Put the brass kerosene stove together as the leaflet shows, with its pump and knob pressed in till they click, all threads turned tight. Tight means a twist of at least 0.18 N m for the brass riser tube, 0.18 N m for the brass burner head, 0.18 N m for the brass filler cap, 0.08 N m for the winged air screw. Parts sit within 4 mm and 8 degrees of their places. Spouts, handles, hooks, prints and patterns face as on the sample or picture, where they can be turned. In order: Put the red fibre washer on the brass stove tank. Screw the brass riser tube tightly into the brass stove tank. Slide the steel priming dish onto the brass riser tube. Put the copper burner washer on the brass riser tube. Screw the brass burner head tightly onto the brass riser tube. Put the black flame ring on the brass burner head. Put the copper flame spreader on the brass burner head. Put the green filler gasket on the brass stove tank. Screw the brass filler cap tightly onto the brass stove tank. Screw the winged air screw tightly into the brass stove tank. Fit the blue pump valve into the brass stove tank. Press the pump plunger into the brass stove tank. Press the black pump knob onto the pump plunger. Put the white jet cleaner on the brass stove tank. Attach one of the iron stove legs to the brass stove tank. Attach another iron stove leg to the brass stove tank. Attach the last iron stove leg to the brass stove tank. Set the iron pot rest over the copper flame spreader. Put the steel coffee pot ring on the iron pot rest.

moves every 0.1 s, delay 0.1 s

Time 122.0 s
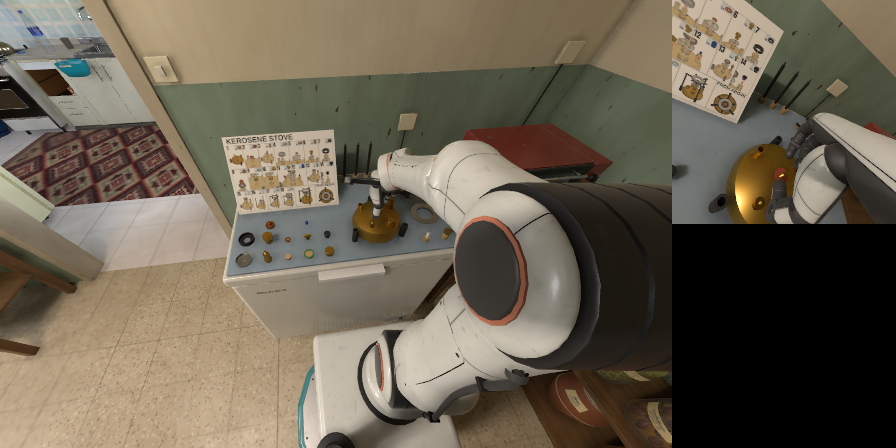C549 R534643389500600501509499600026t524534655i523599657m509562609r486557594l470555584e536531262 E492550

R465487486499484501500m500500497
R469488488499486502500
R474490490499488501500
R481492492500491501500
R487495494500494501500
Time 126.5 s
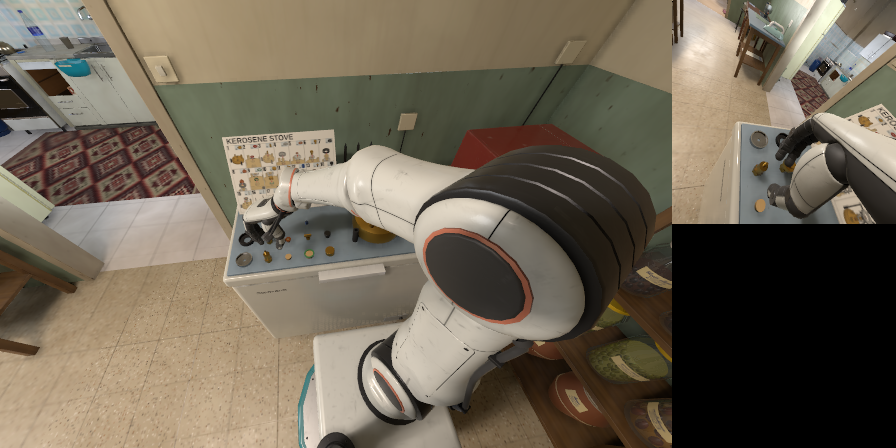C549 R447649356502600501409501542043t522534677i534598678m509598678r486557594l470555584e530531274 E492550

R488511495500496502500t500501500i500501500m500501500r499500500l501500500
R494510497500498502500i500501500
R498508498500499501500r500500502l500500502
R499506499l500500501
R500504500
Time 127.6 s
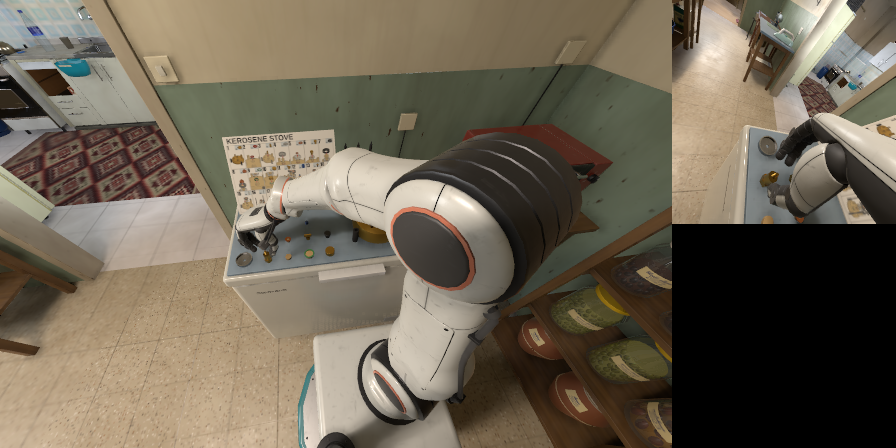C549 R443655355501600500408500538043t522535677i533598678m509598678r486557594l470555585e527532278 E492550

R502514501
R502520501
R501521501t499504500i500496500m500495500
R501516500i500496500
R501510500t500504500i500496500m500495500
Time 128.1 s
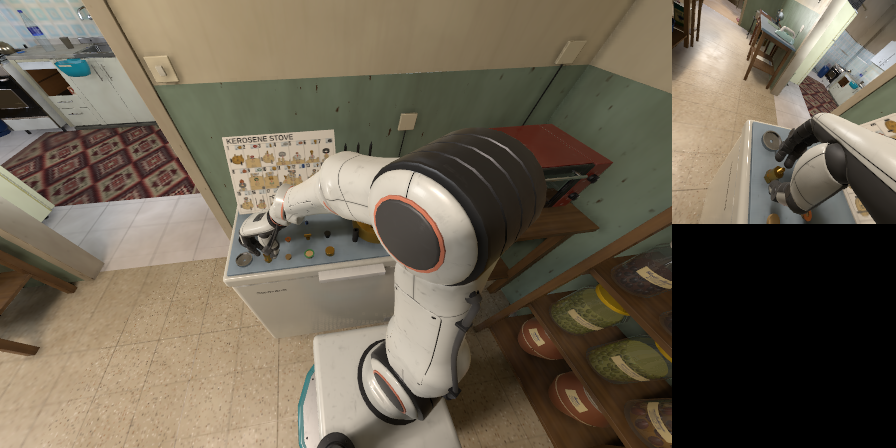C549 R444664355501600500408501538031t521540677i533593678m509592678r486557594l470555585e523533283 E492550

Rt500504500i500496500m500495500
Rt500504500i500496500m500495500
Rt500504500i500496500m500495500
R501499499t500504500i500496500m500495500
Rt500504500i500496500m500495500
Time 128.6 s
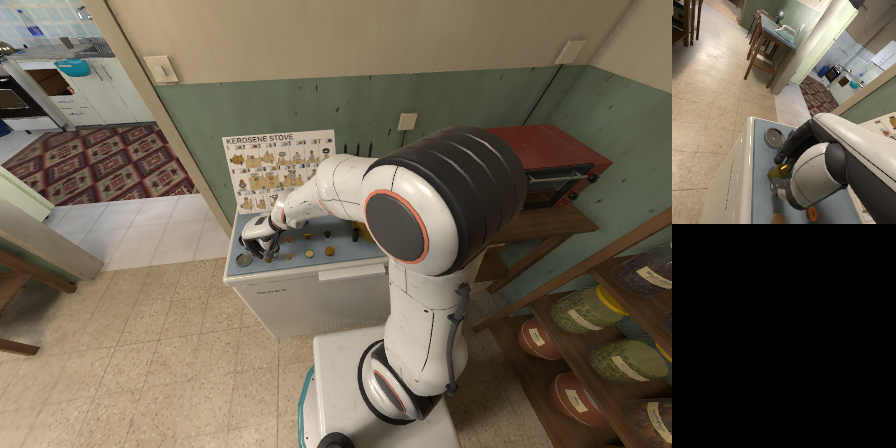C549 R444666355501600500408501538018t521546677i533587678m509584678r486557594l470555585e523534284 E492550

Rt500504500i500496500m500499500
Rt500499500i500498500m500501500
Rt500505498m500498498r500500499l500500499
Rt501509497i499497499m500494498r500500496l501500496
Rt501510497m500495498
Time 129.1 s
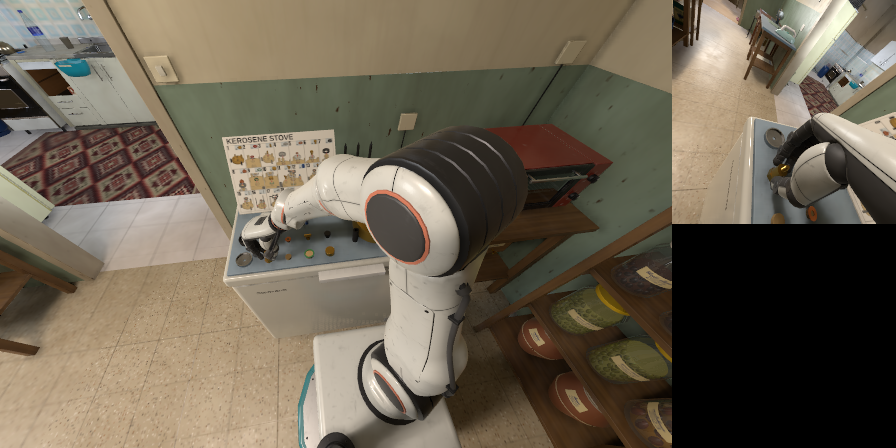C549 R444666355501600500408501538015t521548676i534584678m509583678r486557594l470555584e523534284 E492550

Rr500500496l501501496
Ri500496499r500500496l501501496
Rr500500496
Rr500501496l501501497
Rr500501496l500501497
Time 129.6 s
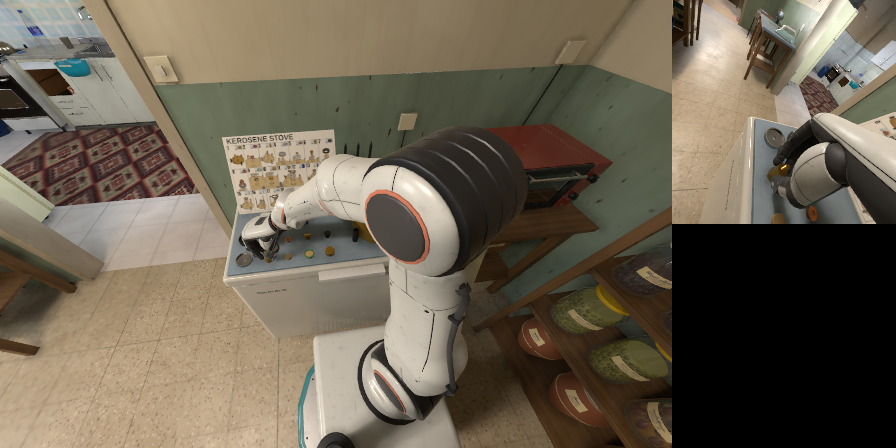C549 R444666355501600500408501538013t522549676i534584678m509582678r486557587l470557578e523534284 E492550

hold
Ri499496498r499501496l500501497
hold
Rr499501497l500501497
R501498500
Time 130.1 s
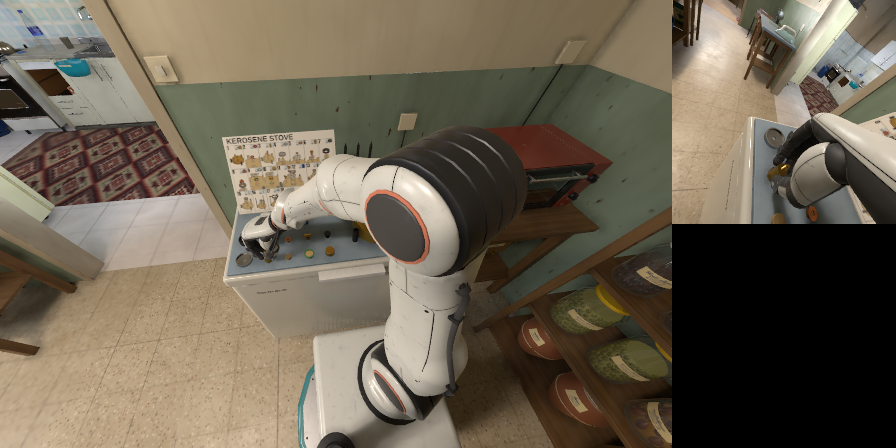C549 R444666355501600500408501538013t522549676i534584678m509582678r486558582l470558574e523534284 E492550

R503490501r500502498l500501499
R508480502500499500500
R521477507500496500500
R535478513499493500500t501509498r500502499
R544482517499492500500t501510497i499495498m500495498
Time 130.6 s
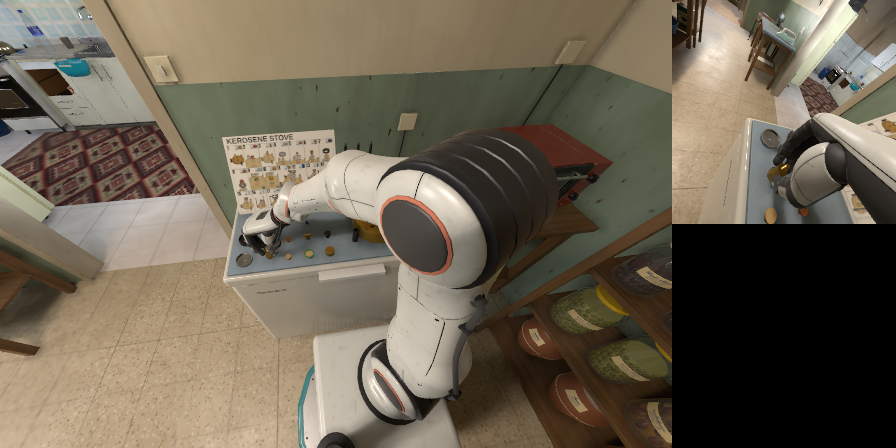C549 R450659357501600501406500535013t522549676i534584678m509582678r486560580l469559573e528532280 E492550

R549484519500491500500t501512497i498494498
R552486520499491500500t501511497
R552486520499491499500
R552487520499491498500
R552487520499491498500
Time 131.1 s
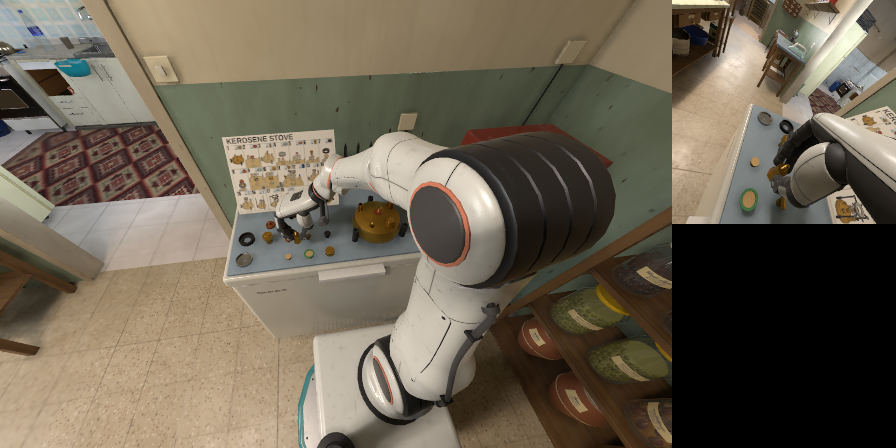C549 R476650367499600500402499519013t522549676i533584678m509582678r486561579l469559572e532532281 E492550

R553487520499491499500
R552487519499491499500
R552487520499491499500
R551487520499491498500
R551487520499492498500
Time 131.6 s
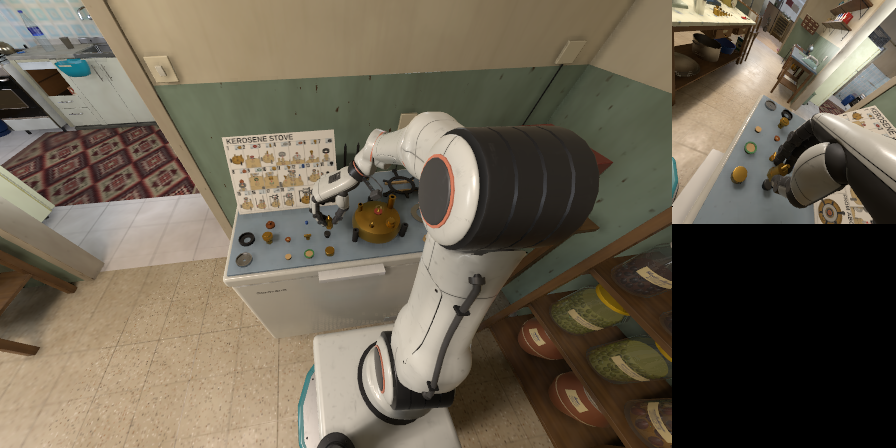C549 R503643377499600500400499502013t522549676i533584678m509582678r486561579l469559572e537534290 E492550

R551486519500492498500
R552487519500491499500
R551487519499491499500
R547489519499492499500
R541491516499493498500
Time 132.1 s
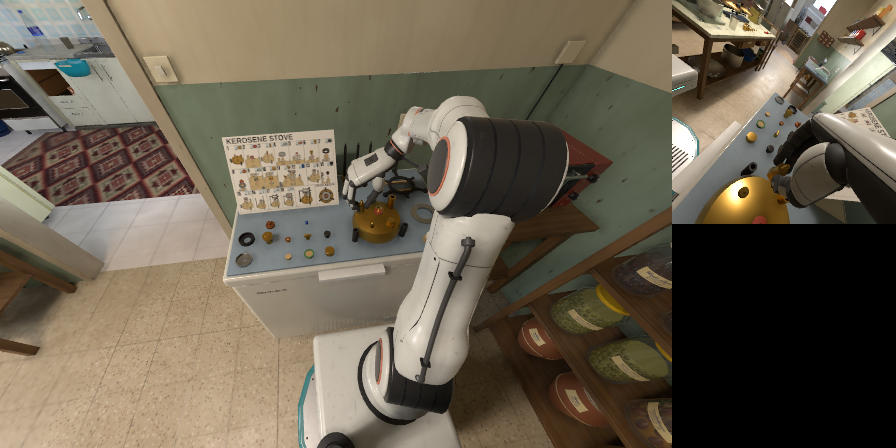C550 R530636387499600500401499486013t522549676i533584678m509582678r486561579l469559572e544539302 E492550

R532498511499494498500
R522505508
R511509504
R504509501500499499500
R500505499
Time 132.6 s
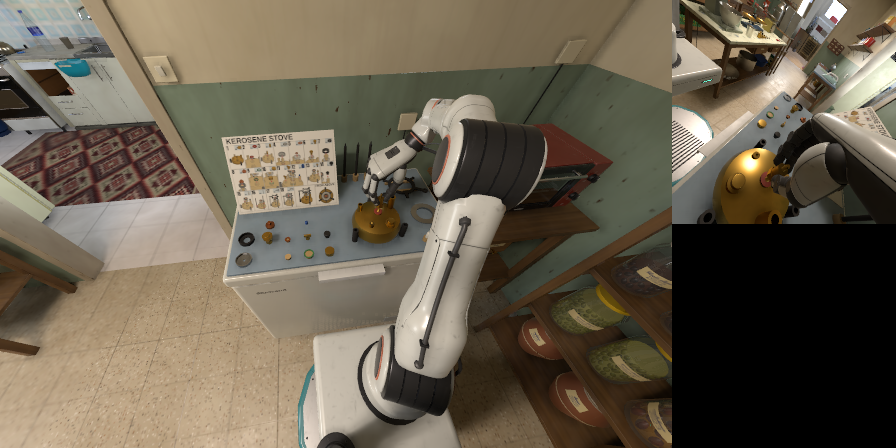C550 R543637392500600499402500479013t522549676i533584678m509582678r486561579l469559572e548543309 E492550

R500502499
hold
hold
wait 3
R499498498
hold
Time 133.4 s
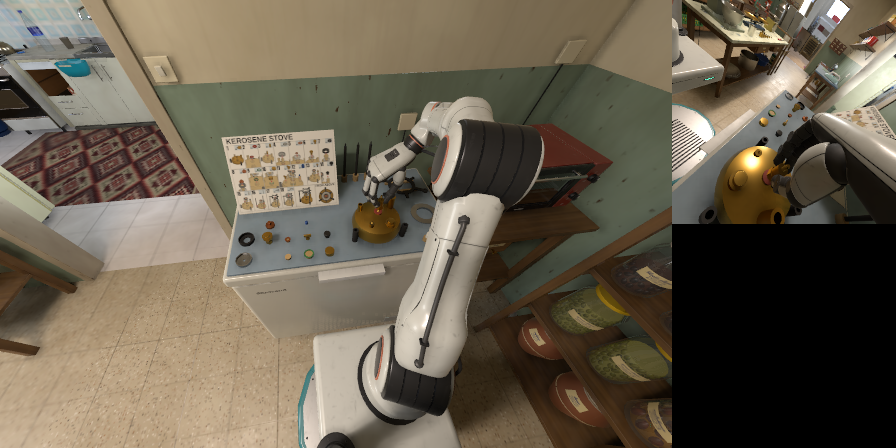C550 R543639392501600499402501479013t522549676i533584678m509582678r486561579l469559572e548543309 E492550

hold
hold
R500500499
R499501499
R499502499
R499503499
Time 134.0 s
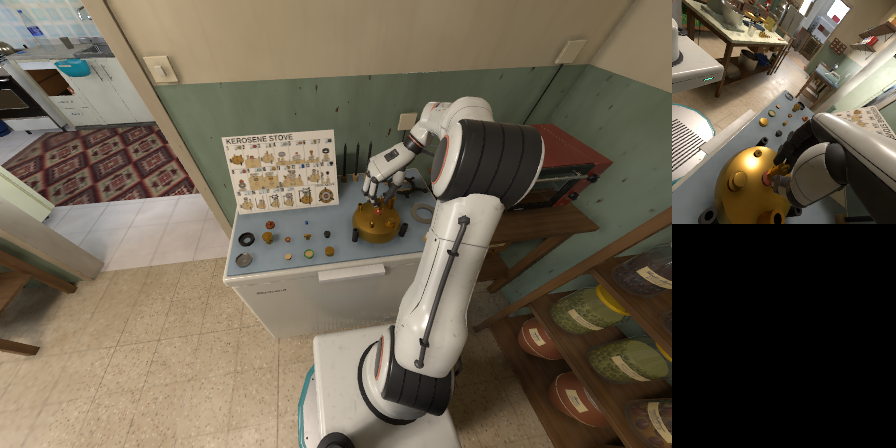C550 R543639392501600499402501479013t522549676i533584678m509582678r486561579l469559572e548544310 E492550

R500504499
R500505499
R500505499
R500505499
R500505499
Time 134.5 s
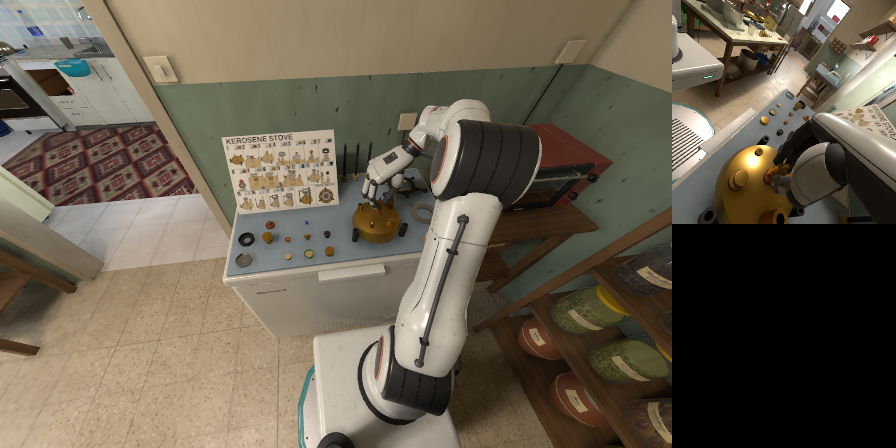C550 R543642392501600499402501479013t522549676i533584677m509581677r486561579l469559572e548544310 E492550

R500498499
hold
R499499499
hold
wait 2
R499499498501505500500t500513496m499495498
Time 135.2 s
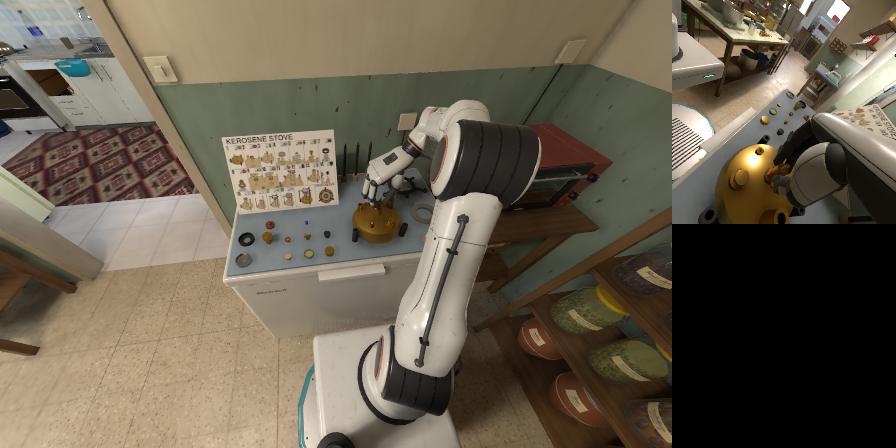C550 R543642392501600499402501479013t522549676i533584677m509581677r486561579l469559572e548544310 E492550

R498499497501512500500t500515496i499493498m499494498
R498499497501525501500
R498499497501537501500
R499499497501542500500t502516495
R498499498501543500500
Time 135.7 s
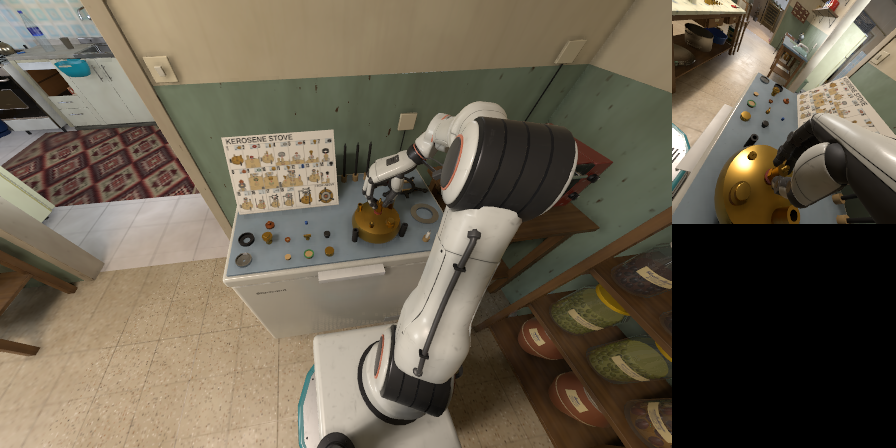C550 R542642392501600499404501529012t519548676i533582677m508581678r486561579l469559572e546537297 E492550

R498499498501543501500
R498499498501543501500
R498499498501539500500t504517495
R498499498501535499500
R497499498501531499500
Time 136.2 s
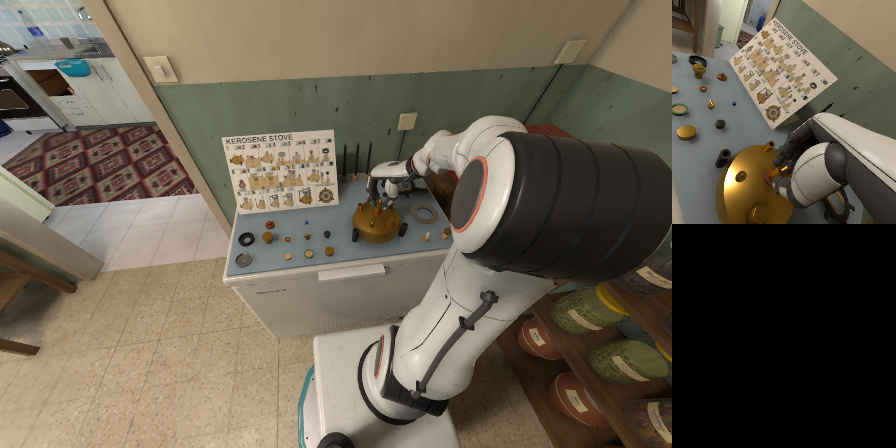C549 R542642392500600499450501587012t519549676i533582677m508581678r486561579l469559572e539532277 E492550

R497500498501525499500
R498500498501520500500
R498500498501519500500t505516495
R498500498500519500500
R498500498500517499500
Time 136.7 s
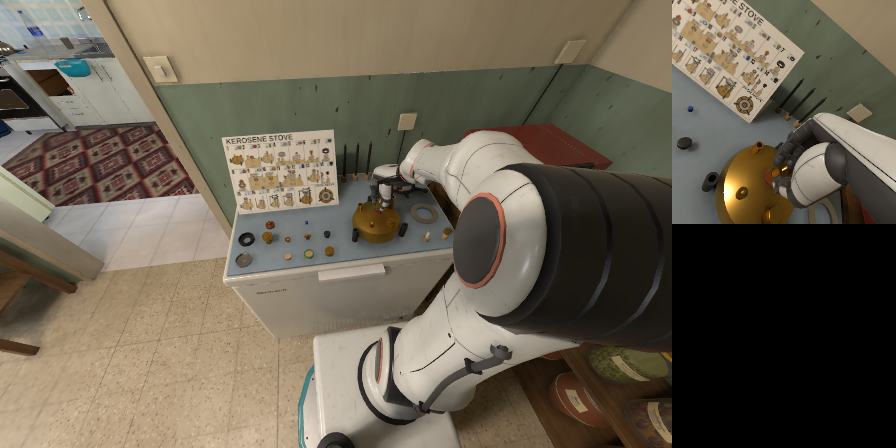C549 R542642392500600500489500599012t520549676i533583677m508581678r486561579l469559572e536531268 E492550

R498500498500516499500
R498500498500516500500
R498500499500516500500
R498500499500515500500
R498500499500516500500
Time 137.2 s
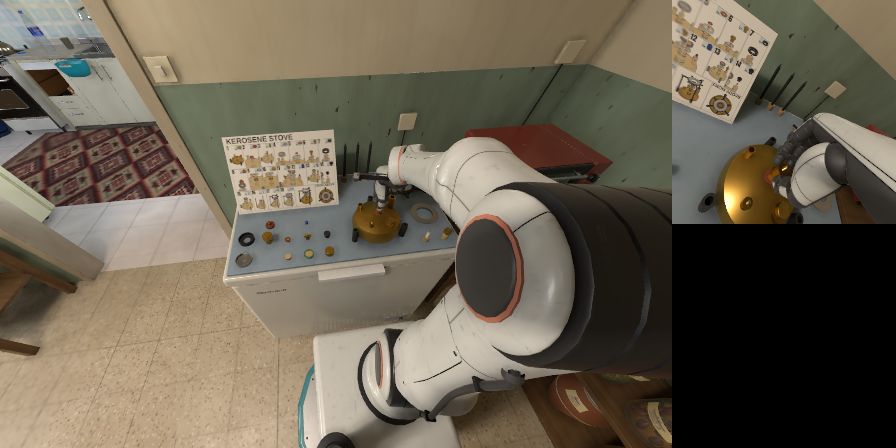C549 R542642392499600501518499598012t520549676i533583678m508582678r486561579l469559572e535531265 E492550

R498500499499518500500t505515496i499493498m500493497
R498500499499519499500
R498500499500519499500
R498500500500521500500
R498499500500528500500
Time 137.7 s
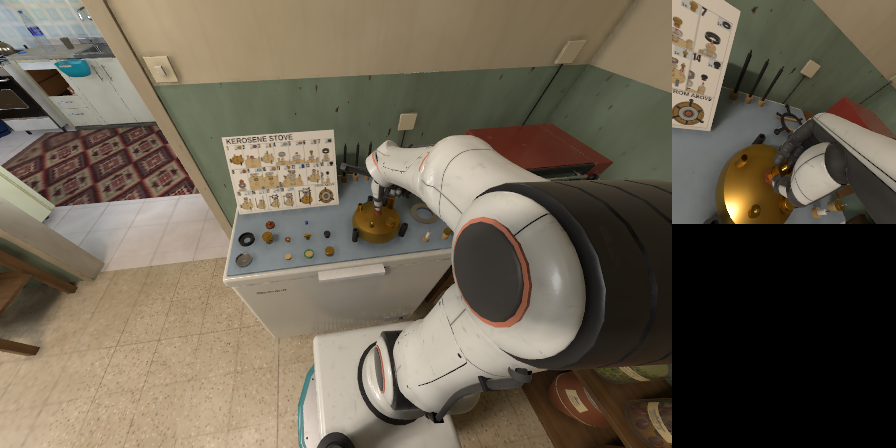C549 R542642392499600501551500586012t521550676i534584678m509582678r486561579l469559572e535531268 E492550

R498499500499536500500
R497500501499540499500
R497500501499543499500
R498499501499543500500
R499499501499543500500
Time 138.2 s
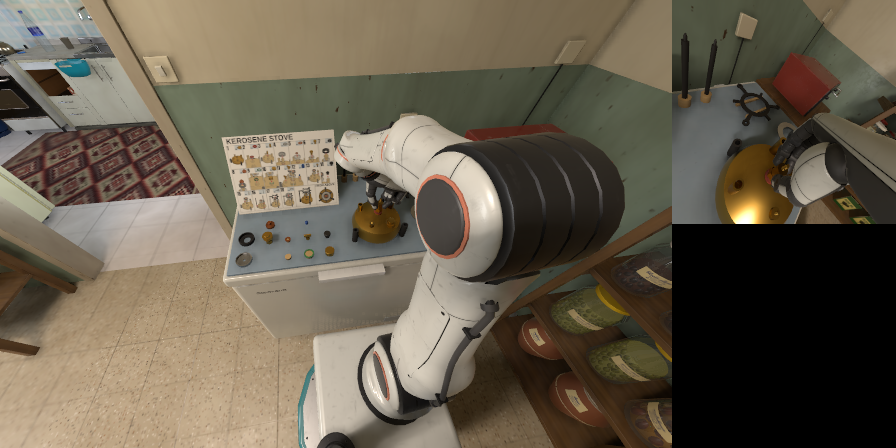C549 R541642392500600501596500529012t521550676i534584678m509582678r486561579l469559572e532533285 E492550

R499499501499543500500t504514496i498491497
R499499501499544500500
R499499501499543500500
R500499501499543501500
R500499501499543501500
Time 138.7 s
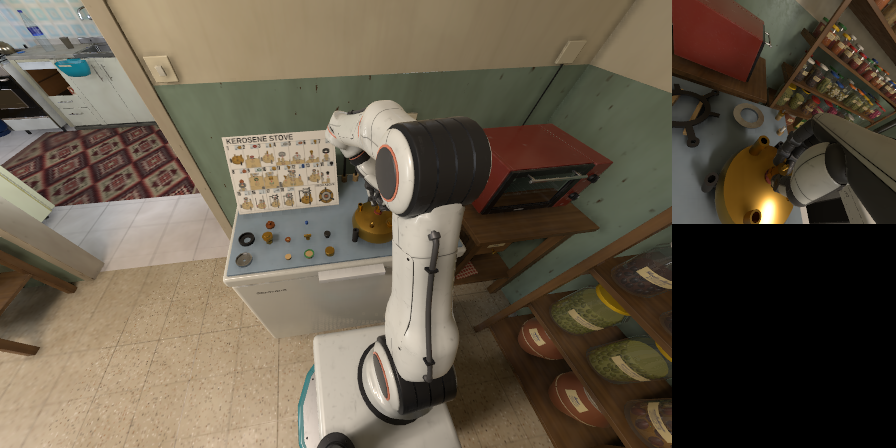C550 R542642392501600501587500451012t522550676i534584678m509581678r486561579l469559572e528542307 E492550

R500499500500542501500
R500499500500532501500
R500499500500520501500
R500499500499509501500
hold
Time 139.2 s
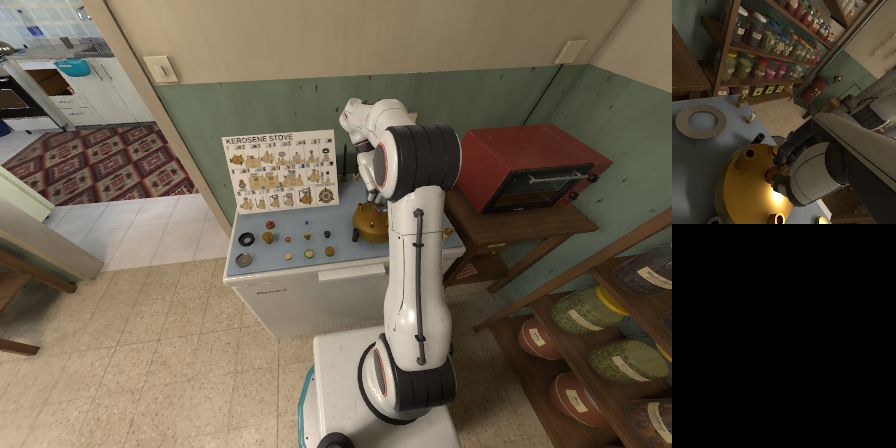C550 R542642392501600500553500415012t523550676i534584678m509581678r486561579l469559572e530549318 E492550

R500499499500501500500
hold
hold
R501499499500498501500t501512496i498492497m500495498
R501500500500497501500t500505499i499497499m500498499
